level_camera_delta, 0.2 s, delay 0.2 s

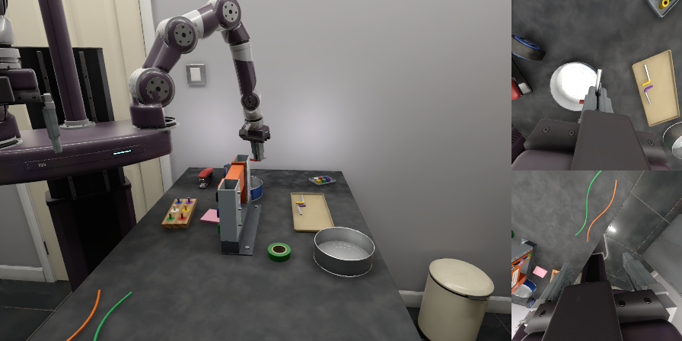R -383 132 459, 0 100 0, -82 0 -57, 94. L 8 345 1075, 11 98 14, 80 0 -60, 7. Base. Camera 501, 0 35 94, 100 1 0

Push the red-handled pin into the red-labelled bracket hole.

R500500501 L396484524500544499493 B500500500
